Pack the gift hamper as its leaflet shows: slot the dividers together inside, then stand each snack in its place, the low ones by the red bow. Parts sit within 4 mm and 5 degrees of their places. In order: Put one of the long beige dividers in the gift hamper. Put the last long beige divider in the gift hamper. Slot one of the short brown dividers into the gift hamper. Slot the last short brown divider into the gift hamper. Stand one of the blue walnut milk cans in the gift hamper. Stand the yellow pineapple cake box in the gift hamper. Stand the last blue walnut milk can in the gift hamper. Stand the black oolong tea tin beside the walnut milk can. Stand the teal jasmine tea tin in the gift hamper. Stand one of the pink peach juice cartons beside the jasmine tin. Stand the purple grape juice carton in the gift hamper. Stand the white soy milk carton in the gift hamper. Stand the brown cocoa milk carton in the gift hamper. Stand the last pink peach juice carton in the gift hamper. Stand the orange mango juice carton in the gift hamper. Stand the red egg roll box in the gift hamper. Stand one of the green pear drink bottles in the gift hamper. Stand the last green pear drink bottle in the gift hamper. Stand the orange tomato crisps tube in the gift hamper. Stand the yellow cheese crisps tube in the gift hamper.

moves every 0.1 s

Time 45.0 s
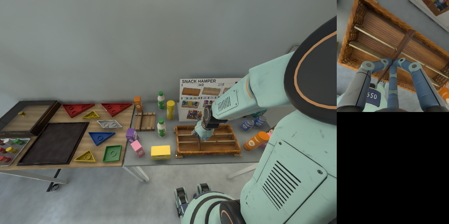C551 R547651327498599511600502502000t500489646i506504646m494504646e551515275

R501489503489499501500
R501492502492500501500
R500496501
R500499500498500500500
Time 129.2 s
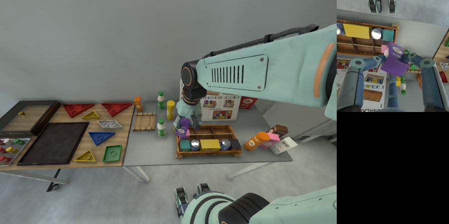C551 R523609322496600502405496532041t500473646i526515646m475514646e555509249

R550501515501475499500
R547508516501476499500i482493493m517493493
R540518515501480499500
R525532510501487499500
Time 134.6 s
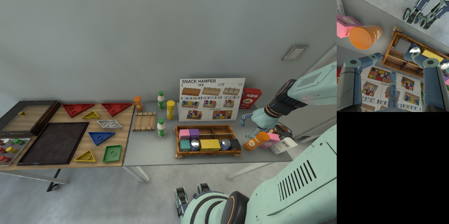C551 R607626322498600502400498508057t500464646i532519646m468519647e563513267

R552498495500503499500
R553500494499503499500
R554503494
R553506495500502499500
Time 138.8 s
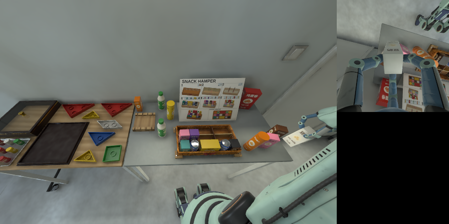C551 R663615317500600501403500525040t500471646i525515646m478512645e591524276

R459471505499520501500
R453474506499523501500
R451479507500524501500
R449484507500525501500
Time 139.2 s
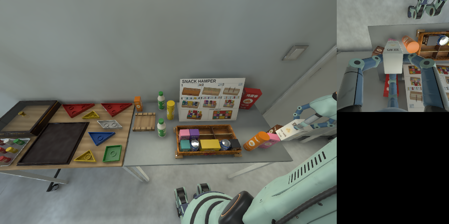C551 R643604319500600501416500554040t500471646i525515646m478512645e576516271

R448489507499526501500i486487494m510494496
R448495507499526501500
R448501507500525502500
R447506507500526502500
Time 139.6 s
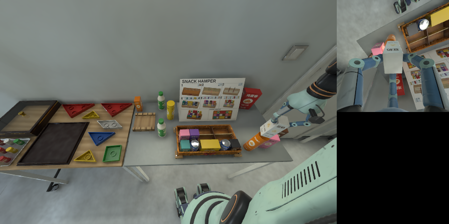C551 R620602322500600500443500582040t500471646i526514646m478512645e563512264

R448510507499525502500
R450514507499524502500
R449516508500525501500i486487493
R450516507500525501500
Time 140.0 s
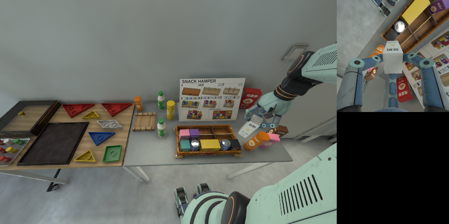C551 R598608324499600499478501598040t500471646i526514646m478512645e556510259

R449517507500525502500
R450517507499524502500
R450517507499524501500
R449517507500525501500i486486492m509494496
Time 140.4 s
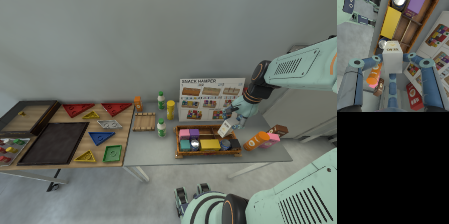C551 R576615327498600498516502599040t500471646i526514646m478512645e554510257

R450519506500524502500
R455523506500521502500
R468525505500516502500
R484523502500508501500
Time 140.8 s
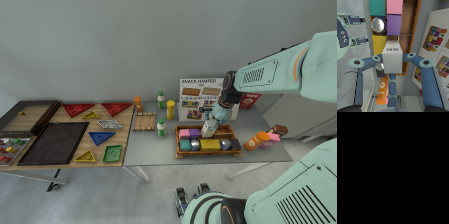C551 R558625329497600498546503589040t500470646i526514646m478512645e554511261

R495517500m508494497
R499508500500500501500
hold
hold
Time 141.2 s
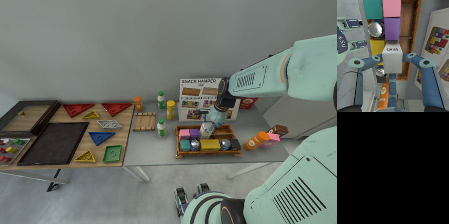C551 R556629329496600498548503588040t500470646i526514646m478512646e554512264

hold
hold
R498501499500501499500
R497502499500502499500m507495497
R498503499500502499500
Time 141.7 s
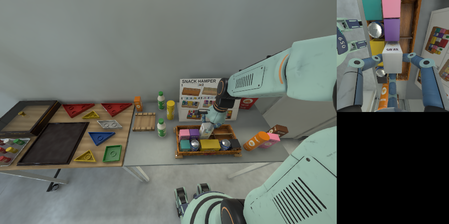C551 R556630329497600498549503587040t500470646i526514646m478512646e553512264

R501504499
R501507499
R500509500
R500511500
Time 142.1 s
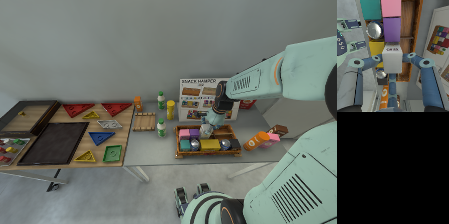C551 R556633329498600498550503587040t500470646i526514646m478512646e553512266

R500513500
R500516500i487485492m506495497
R499518500
R499517500
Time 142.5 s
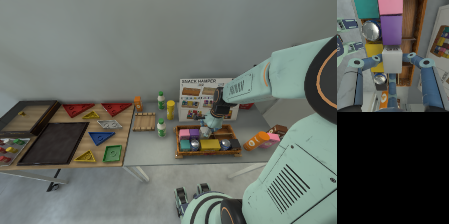C551 R556641329498600498550503587040t500470646i526513646m478511646e554514272

R499513500
R499509500
R500504500
hold
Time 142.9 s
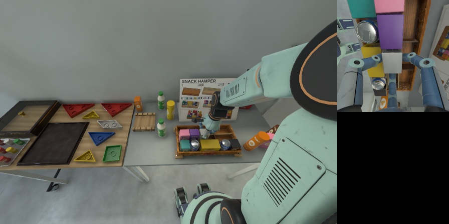C551 R555645329498600498550503587040t500470646i526513646m478511645e554516275

R500500499
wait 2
R500501500t500510497i489490495m504497499
Rt500503499i496496499m501499500
Rt500499500i501500500m499500500
Rt500497500i503501500m497501500
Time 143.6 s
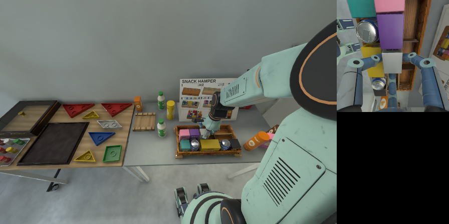C551 R556645329498600498550503587043t500468646i527514646m477512646e554516276

Rt500495500i504502500m496502500
Rt500494500i505503500m492506500
Rt500496500i504503500
Rt500499500
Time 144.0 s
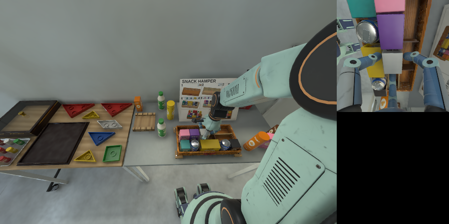C551 R555645329498600498550503587056t500463646i532517646m470517646e554516276

hold
hold
R501487500m499501500
R505475500500498500500
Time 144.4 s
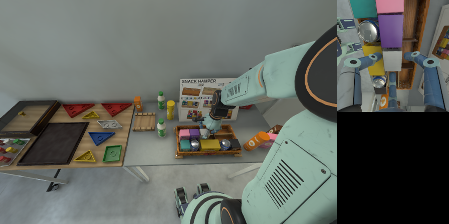C551 R556641329498600498549503587057t500463646i532518646m468518646e554515274

R522475501500491499500
R539483503500483499500
R548488504500479500500
R550491503500478500500
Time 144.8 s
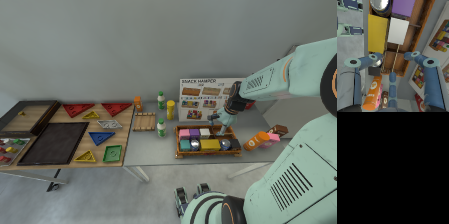C551 R573634330498600499526502597058t500463646i532518646m468518646e556513269

R551492502500478499500
R552492503501477499500
R551492504501477499500
R552492503500477499500
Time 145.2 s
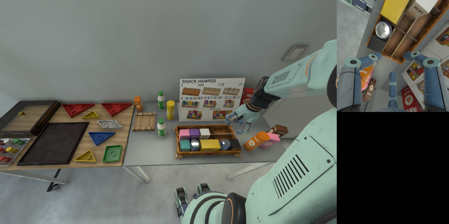C551 R595630332498600499491501600058t500463646i532518646m468518646e562514272

R553492503500477498500
R553493503501477498500
R551494503501477499500
R552496503500477499500
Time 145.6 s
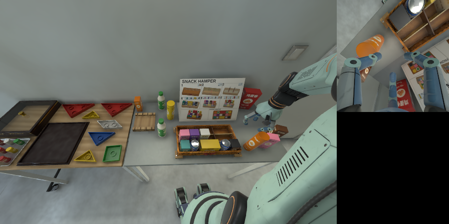C551 R618627333499600500457499590058t500463646i532518646m468518646e570517277

R552502503500477499500
R551507503500478499500
R551510503501478499500
R551511503501477499500
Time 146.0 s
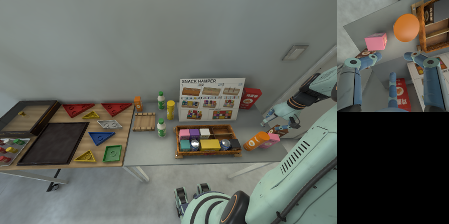C551 R640630335499600500429499571058t500463646i532518646m468518646e583524283

R551511503501477498500
R550510503501478498500
R549510503501479499500
R545511503500480499500
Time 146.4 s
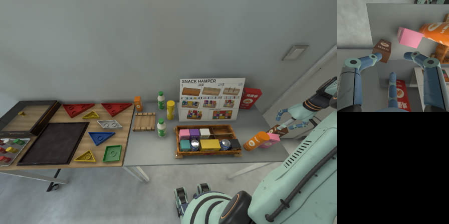C551 R662634336499600501410499543058t500463646i532518646m468518646e598534288

R532513503500486499500
R518513502501492499500
R508508501
R502503500500499499500
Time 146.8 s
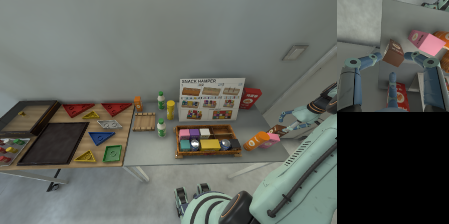C551 R670638337500600501406499533058t500463646i532518646m468518646e605541290

hold
hold
hold
R500509501
R500517501
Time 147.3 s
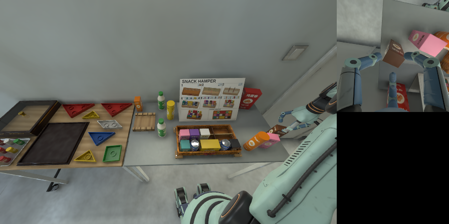C551 R670640337500600501405500533058t500463646i532518646m468518646e605542291

R500520501
R500517500
R500510500
hold
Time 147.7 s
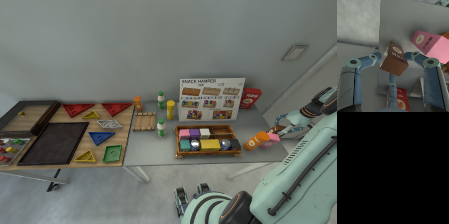C551 R670647337500600501406500533058t500463646i532518646m468518646e607544292

hold
hold
Rt500504500i496498500m503498500
hold
Rt500504500
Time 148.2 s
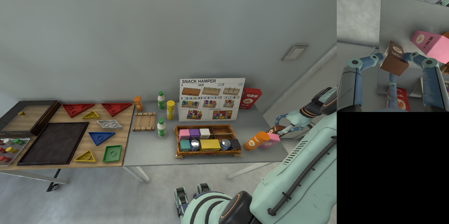C551 R670647337500600501406500533051t500467646i529516646m470517646e607544292

Rt500504500i496498500m503498500
Rt500504500i496498500m503498500
Rt500504500i500501500
Rt500504500m503499501
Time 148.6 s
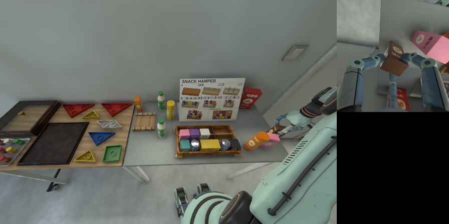C551 R670647337500600501406500533046t500470647i528516647m473515646e607544292

Rt500499500m503499501
Rm504498500
Rm502499500
Rt500506499i494496499m506497498
Rt500512497i487493496m512494495
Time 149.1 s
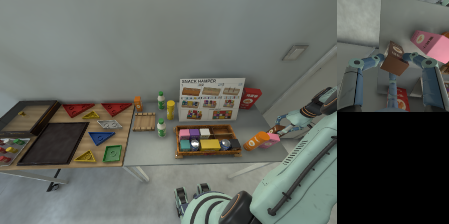C551 R670647337500600501406500533045t500470646i529516646m475514647e607544292

Rt500515495i483490493m517491492
hold
R497495501i484492494
R492485502
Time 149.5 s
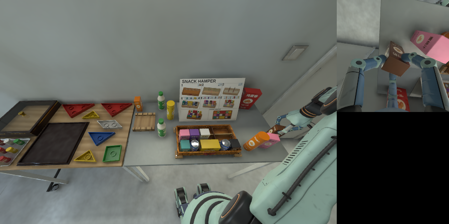C551 R669646337500600501406500533039t500474646i527514646m476513646e606544292

R481480505500498500500t500510496
R466482509500496500500i483493494
R455484512500495501500
R453485511500495501500m517494493
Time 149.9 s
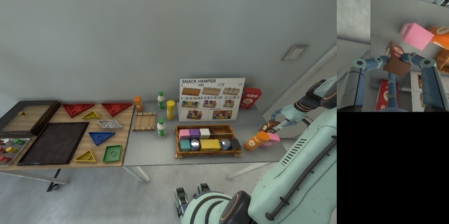C551 R656639341500600501404500528035t500479644i526513646m476510645e597536291

R452486509500495501500t500505498i482495493m518496493
R451486507500495501500t500502499i482496493m519497493
R451486505500495501500t500501500i481497493m519498493
R452486503500495502500i481498493m519499493
